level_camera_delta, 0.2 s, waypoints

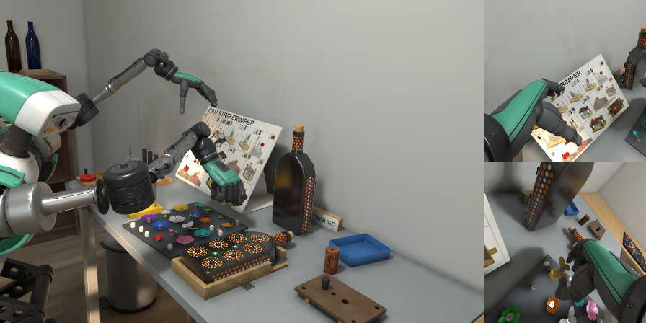R -21 482 1115, 0 100 0, 85 0 -53, 19, tips 16 22 106, 17 69 107, 6 43 71, -10 41 63, -21 39 57. L -140 260 1438, 28 93 -23, -92 19 -34, 96, tips 15 12 123, 21 -106 124, 4 -106 125, -13 -107 122, -28 -104 102. Base. Camera 555, 1 30 95, 100 -4 0

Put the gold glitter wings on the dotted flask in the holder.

R524489456500510500499t500500499i500498499m500500500r500500500l500500500 L501500500 B500500500
